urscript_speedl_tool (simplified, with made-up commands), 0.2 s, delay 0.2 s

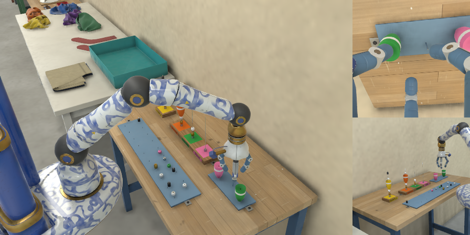R 166 857 885, -1 100 0, 13 0 99, 52, tips 0 -34 147, 29 17 147, -29 17 146. Base. Camera 979, -3 57 82, 100 5 0

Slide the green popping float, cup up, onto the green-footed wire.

speedl(in_tool([-0.019, -0.023, 0.014, 0.00, 0.00, 0.00]), a=5)
rq_move(162)
set_thumb([0.000, 0.000, 0.000])
set_index([0.000, 0.000, 0.000])
set_middle([0.000, 0.000, 0.000])
set_base([0.000, 0.000, 0.00])
